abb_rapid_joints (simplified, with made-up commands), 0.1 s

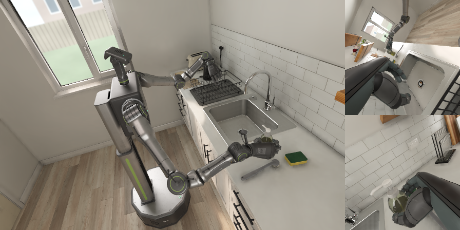R joints 16 52 92 55 -37 71, 750 -511 1078, 60 67 -45, 75 -66 0, 54, tips 18 14 148, 25 86 149, 4 85 150, -15 79 144, -33 81 130. L joints 57 24 72 74 -103 -81, 762 181 1131, 32 -21 -92, 29 95 -12, 43, tips 18 -25 148, 28 -86 150, 8 -86 149, -12 -48 79, -26 -46 71. Torso joints 807. Camera 215 -1166 1880, 7 82 -57, 96 -21 -19
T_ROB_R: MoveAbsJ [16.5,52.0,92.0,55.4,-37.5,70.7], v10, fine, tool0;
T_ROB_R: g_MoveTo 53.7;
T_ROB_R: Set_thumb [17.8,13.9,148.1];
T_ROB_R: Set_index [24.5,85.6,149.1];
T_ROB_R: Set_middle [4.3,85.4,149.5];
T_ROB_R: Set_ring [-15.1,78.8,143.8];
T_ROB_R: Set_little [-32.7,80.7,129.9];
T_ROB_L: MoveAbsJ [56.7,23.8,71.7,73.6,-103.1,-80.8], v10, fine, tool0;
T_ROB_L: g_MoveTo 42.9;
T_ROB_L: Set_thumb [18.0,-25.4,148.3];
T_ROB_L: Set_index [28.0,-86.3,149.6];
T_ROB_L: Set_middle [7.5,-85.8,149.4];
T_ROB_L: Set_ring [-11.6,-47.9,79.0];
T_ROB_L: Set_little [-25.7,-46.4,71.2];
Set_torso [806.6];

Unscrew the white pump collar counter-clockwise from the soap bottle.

T_ROB_R: MoveAbsJ [18.4,45.3,98.1,44.0,-43.5,77.3], v500, fine, tool0;
T_ROB_R: g_MoveTo 38.8;
T_ROB_R: Set_thumb [20.7,48.8,141.9];
T_ROB_R: Set_index [24.1,65.4,144.1];
T_ROB_R: Set_middle [4.8,73.5,146.1];
T_ROB_R: Set_ring [-14.9,77.4,143.4];
T_ROB_R: Set_little [-32.6,81.0,129.9];
T_ROB_L: MoveAbsJ [58.4,22.3,69.6,71.1,-104.4,-84.9], v100, fine, tool0;
T_ROB_L: g_MoveTo 43.1;
T_ROB_L: Set_thumb [18.1,-25.4,148.3];
T_ROB_L: Set_index [28.0,-86.4,149.6];
T_ROB_L: Set_middle [7.5,-86.2,149.9];
T_ROB_L: Set_ring [-11.6,-48.0,79.1];
T_ROB_L: Set_little [-25.5,-46.4,71.3];
